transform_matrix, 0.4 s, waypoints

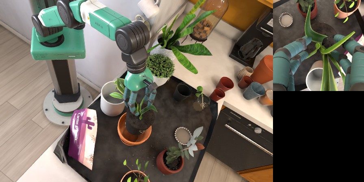R 653 349 326, 40 23 -89, 39 -92 -6, 42, tips 18 -20 150, 18 38 149, -18 35 150, -18 -31 150. Camera 916 149 891, -47 28 -84, 21 96 20
matrix: 0.830 0.393 0.396 0.653 0.325 -0.917 0.231 0.349 0.454 -0.063 -0.889 0.326; gripper: 0.042; thumb: 0.018 -0.020 0.150; index: 0.018 0.038 0.149; middle: -0.018 0.035 0.150; ring: -0.018 -0.031 0.150

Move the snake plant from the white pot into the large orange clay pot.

matrix: 0.738 0.587 0.334 0.656 0.506 -0.808 0.302 0.347 0.447 -0.054 -0.893 0.268; gripper: 0.028; thumb: 0.018 -0.007 0.146; index: 0.018 0.025 0.148; middle: -0.018 0.025 0.149; ring: -0.018 -0.024 0.149
